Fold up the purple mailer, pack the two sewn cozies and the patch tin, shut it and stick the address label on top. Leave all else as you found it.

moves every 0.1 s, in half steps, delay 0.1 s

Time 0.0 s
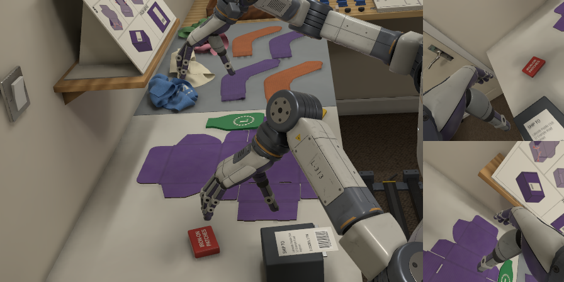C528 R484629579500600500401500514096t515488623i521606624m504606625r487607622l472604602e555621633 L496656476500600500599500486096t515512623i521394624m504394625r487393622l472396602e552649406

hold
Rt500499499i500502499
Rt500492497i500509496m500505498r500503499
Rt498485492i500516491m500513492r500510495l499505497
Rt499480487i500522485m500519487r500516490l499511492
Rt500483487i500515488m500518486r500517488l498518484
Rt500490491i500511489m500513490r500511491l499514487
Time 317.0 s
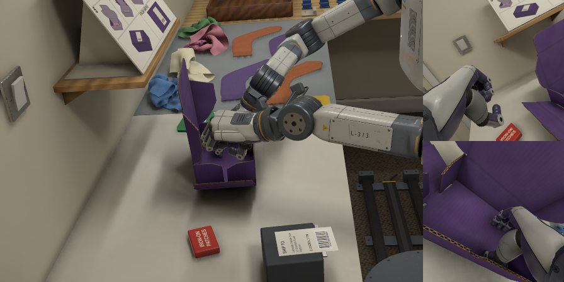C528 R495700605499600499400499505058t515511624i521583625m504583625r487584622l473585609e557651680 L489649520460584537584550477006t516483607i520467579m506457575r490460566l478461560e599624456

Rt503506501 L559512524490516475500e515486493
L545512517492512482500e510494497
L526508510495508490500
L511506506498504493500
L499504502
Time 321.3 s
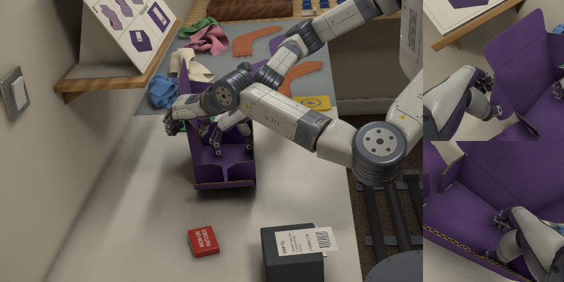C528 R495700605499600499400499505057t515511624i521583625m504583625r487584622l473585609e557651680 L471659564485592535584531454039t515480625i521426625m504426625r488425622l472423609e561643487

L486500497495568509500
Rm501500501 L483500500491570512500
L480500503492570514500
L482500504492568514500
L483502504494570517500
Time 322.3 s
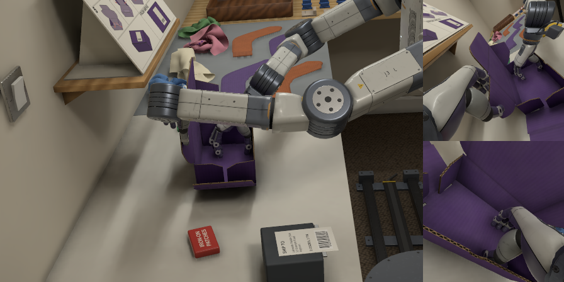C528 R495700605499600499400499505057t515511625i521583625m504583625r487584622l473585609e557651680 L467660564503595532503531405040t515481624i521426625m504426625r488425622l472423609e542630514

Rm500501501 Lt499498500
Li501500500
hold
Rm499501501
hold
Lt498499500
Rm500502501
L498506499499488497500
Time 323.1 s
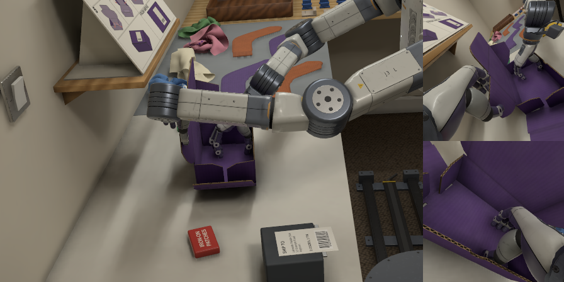C528 R495700605499600499400499505057t515511624i521582625m504583625r487584622l473585609e557651680 L467660564502595531503531405040t515481624i522426625m504426625r488425622l472423609e542630514

L503506497500464494500
L508504495502444490500t499498500i499500501e553552411
Rt503504500 L509498493504432489500e559542405
L509486493504430489500t501500500i499500500
L504462491505444491500
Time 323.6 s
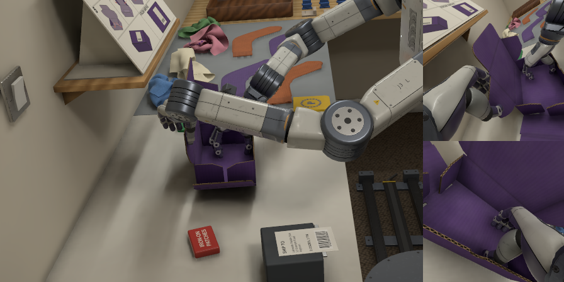C528 R495700605499600499400499505057t515511624i521582625m504583625r487584622l473585609e557651680 L469659563497595531535530411038t514479624i521425626m504426625r488425622l472423609e550638499

L497438486506466496500
L492428476503484499500
L495434468
L497456475
L495484490
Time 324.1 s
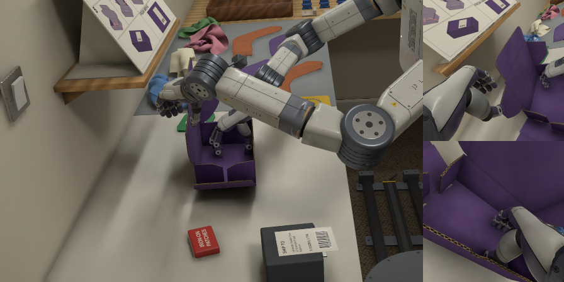C528 R495700605499600499400499505057t515511624i521582625m504583625r487584622l473585609e557651680 L470644558491594532560531426039t515480624i521426626m504426625r488425622l472423609e555633489

hold
Rt504504501
hold
hold
L500518487504506501500t500505500i500496500m500495500r500495500l500495500
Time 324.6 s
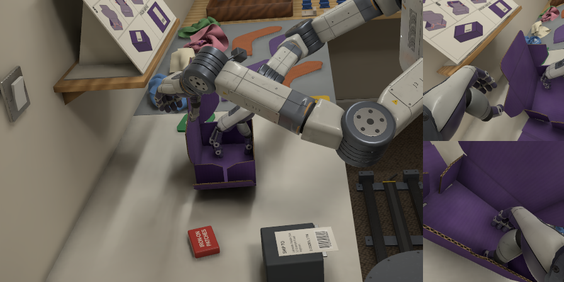C528 R495700605499600499400499505057t515511624i521582625m504583625r487584622l473585609e557651680 L470642557491594532559531426039t515480624i521426626m504426625r488425622l472423609e555633489

L507532475505512504500t500507500i500494500m500493500r500494500l500494500
Rt503503501 L516550459509518505500m500494500
L523560451512522509500
L527568446514524509500
Rm500502500 L526568443514526509500
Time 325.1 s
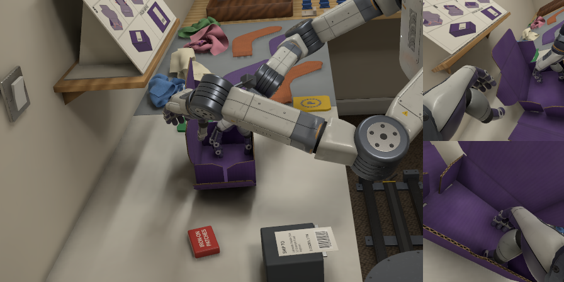C528 R495700605499600499400499505056t515511625i521582625m504583625r487584622l473585609e557651680 L475653548491591541545540421052t515487624i521420626m504419625r488419622l472418610e562641484

L524566447514526508500e528528489
Rt503503500 L524568447514526508500
L525568445514526509500
L525568445514526509500
Rt503502500 L524566447512526509500
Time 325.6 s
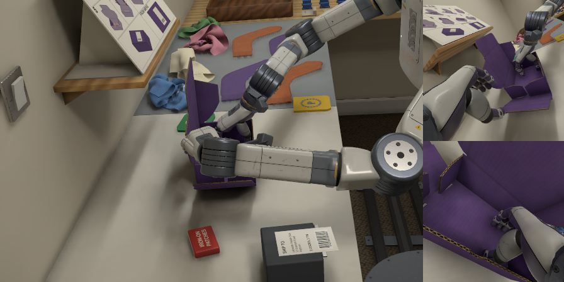C528 R495700605500600499400500505057t515511625i521582625m504583625r487584622l473585609e557650680 L482667536493585552526552418052t515487624i521420626m504419625r488419622l472418610e567647483

L524568447512526507500
L524568447512526507500
Ri500501500 L523566449512524509500
L519556456510520508500
L515542467507516505500
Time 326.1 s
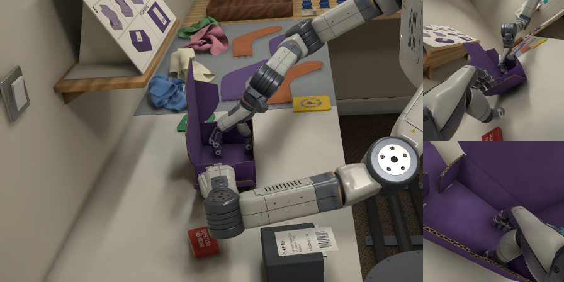C528 R495700605499600499400499505057t515511624i521582625m504583625r487584622l473585609e557651680 L490683523499578563502563422052t515487624i521420626m504419625r488419622l472418610e564651488

L507526481504510501500
hold
Rm499502501
Ri499501500
hold
hold
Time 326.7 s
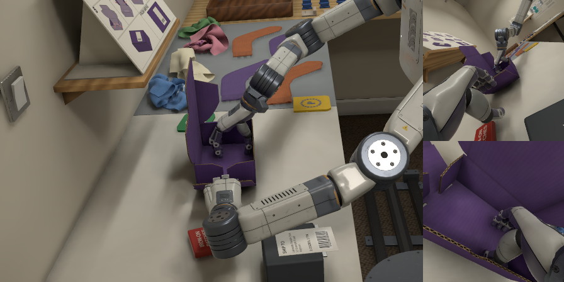C528 R495700605499600499400499505057t515511624i520583625m504583625r487584622l473585609e557651680 L492686520501577564498564423052t515487624i521420626m504419625r488419622l472418610e562650491

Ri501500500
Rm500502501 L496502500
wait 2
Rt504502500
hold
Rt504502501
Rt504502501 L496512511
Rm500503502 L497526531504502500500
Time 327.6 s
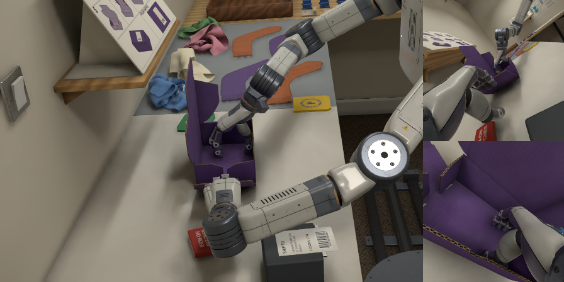C528 R495700605499600499400499505057t515511624i521583625m504583625r487584622l473585609e557651680 L492686521501577564499564423052t515487624i521420626m504419625r488419622l472418610e562650491

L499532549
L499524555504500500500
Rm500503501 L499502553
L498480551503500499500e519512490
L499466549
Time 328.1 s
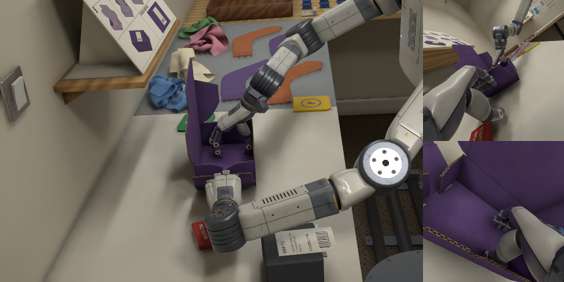C528 R495700605499600499400499505057t515511624i521583625m504582626r487584622l473585609e557651680 L492688533501575566498566425052t515487624i521420626m504419625r488419622l472418610e565655492

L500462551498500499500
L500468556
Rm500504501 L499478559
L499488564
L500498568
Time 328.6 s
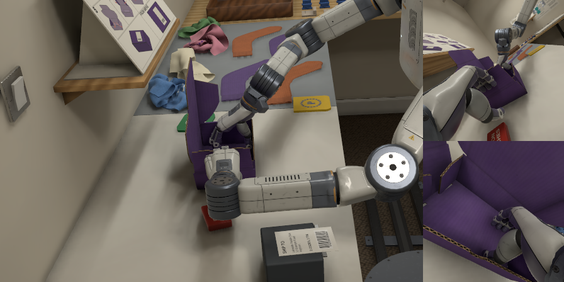C528 R495700605499600499400499505057t515511624i521583625m504583626r487584622l473585609e557651680 L493681547501575566498566425052t515487624i521420626m504420625r488419622l472418610e567658492

L499506566504500500500m499500501
L499512564509500499500
L498516557509500499500
L498520546
Rm499504500 L497520535496500500500m501500500e498502506
